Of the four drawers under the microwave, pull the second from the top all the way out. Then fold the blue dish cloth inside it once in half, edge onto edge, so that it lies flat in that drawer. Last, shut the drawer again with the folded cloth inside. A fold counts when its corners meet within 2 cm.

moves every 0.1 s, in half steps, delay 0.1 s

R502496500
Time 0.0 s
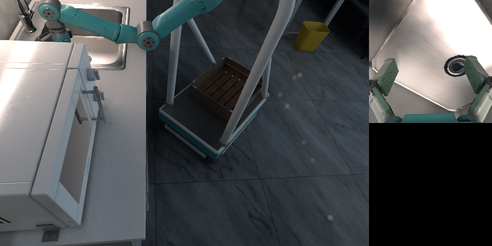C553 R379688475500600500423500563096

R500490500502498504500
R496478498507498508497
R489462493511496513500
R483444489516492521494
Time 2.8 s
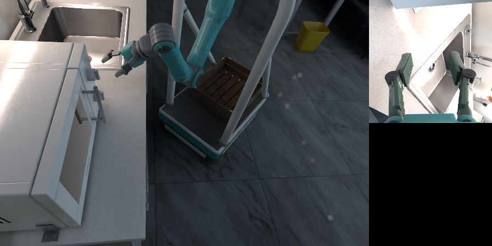C553 R450646415423564507438424517056

R587534461498492500500
R585538460500492502495
R583540458500492502500
R581542458500492500500
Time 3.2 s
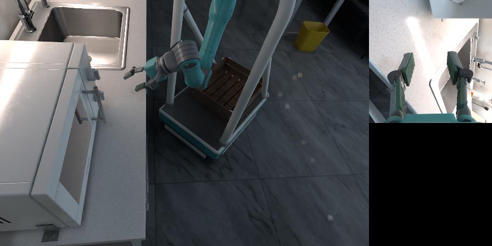C553 R469654406422563502438423513051

R579546456502492500497
R575550456502492500495
R569556455502492500500
R563562453502492500497
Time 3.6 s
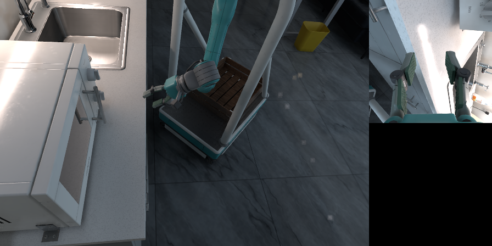C553 R486665396422562498438422509046

R557566452502492500500
R548572450502494500497
R539578451502494500500
R533580451504492500497
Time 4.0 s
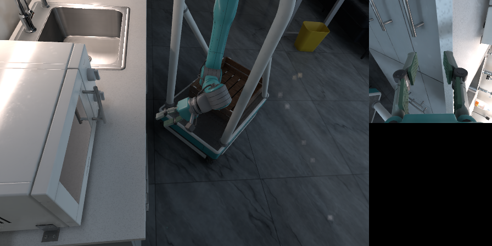C553 R498681384421561496438421504040

R527582452504494498500
R519584453502494496497
R515586453502494496500
R511586453502494498500
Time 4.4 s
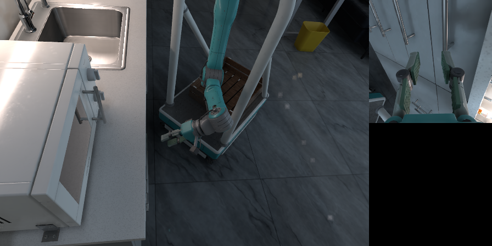C553 R503701373422562495438422499034

R509584453502494498500
R505580456502494496497
R503566464502494496500
R502546474
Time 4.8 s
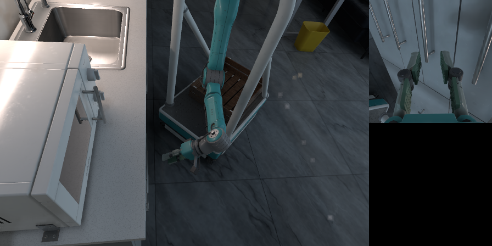C553 R505720363423564494437423495031

R501524484
R500508496
hold
R498496502
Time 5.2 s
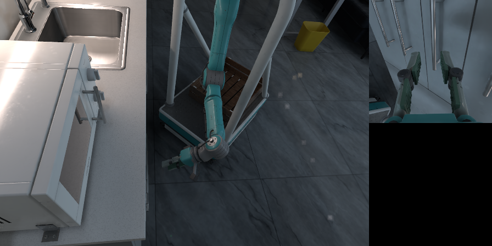C553 R506725360424564493436423494031

hold
hold
hold
R500494502
hold
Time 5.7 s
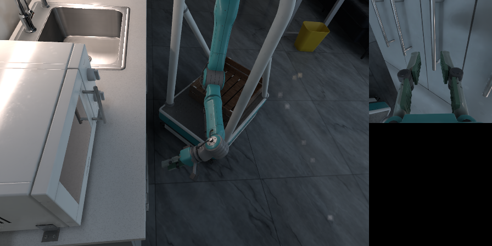C553 R505725360424564493436423494031

hold
R498498502
R486506503500500498500
R472516504502500496497
R454528505501500492500
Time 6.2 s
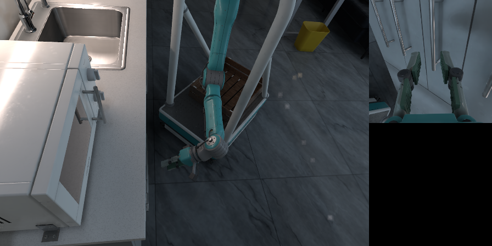C553 R504725360424565493436424494031

R440536506499498490500
R440538506499498492500
R448536504502500494500
R456532501500500496500
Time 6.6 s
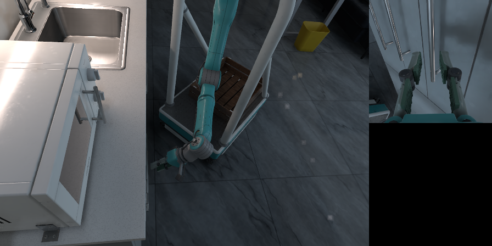C553 R492733361428569493431428493028

R464528499
R472526500
R478520500
R488510501
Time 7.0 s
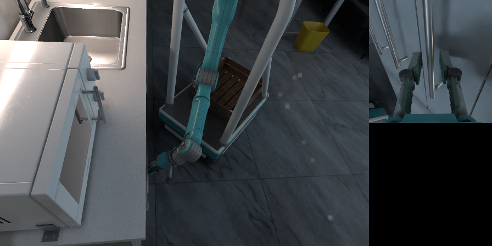C553 R484740361429571493430429493028

hold
hold
R500498502500500500472
hold
hold
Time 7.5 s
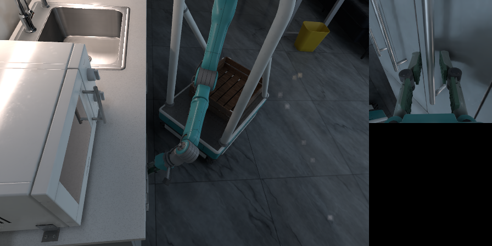C553 R482742361429571493430429493028

hold
hold
hold
R504496502
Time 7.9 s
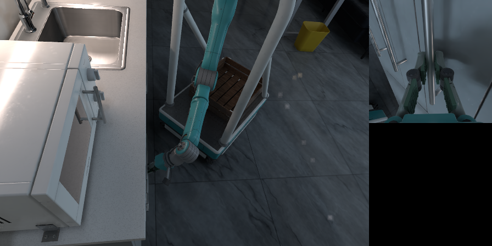C553 R482742361429571493430429493011

R516496503
R534496503
R555496506500500498500
R569496507500500496500
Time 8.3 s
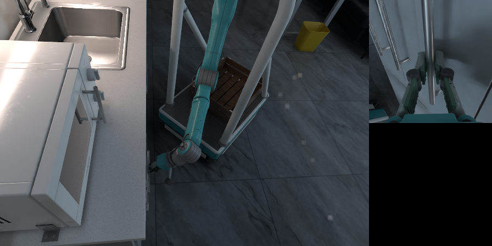C553 R486742361429570493430429493011

R581498510501500490500
R591498509501500484500
R601498511503500480500
R603498510503500480500
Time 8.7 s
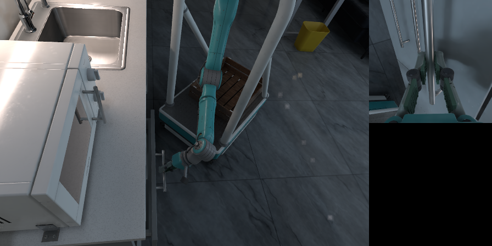C553 R504742363435576494425435492011

R603498510501500480500
R603498510501500480500
R605498510503500480500
R605498512503500480500
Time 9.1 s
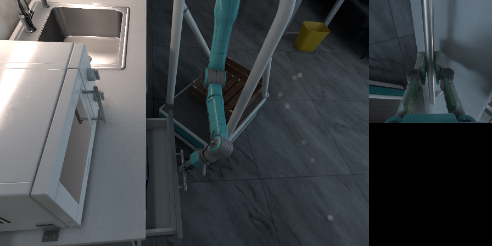C553 R527742365446584495416446492011

R605500510501500480500
R605500510500500478500
R605500510500500478500
R605500510501500480500
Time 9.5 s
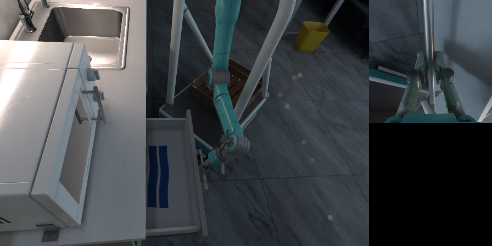C553 R549742367458591496410458491011

R605500510501500480500
R605500510501500480500
R603500510501500480500
R603500510501500480500
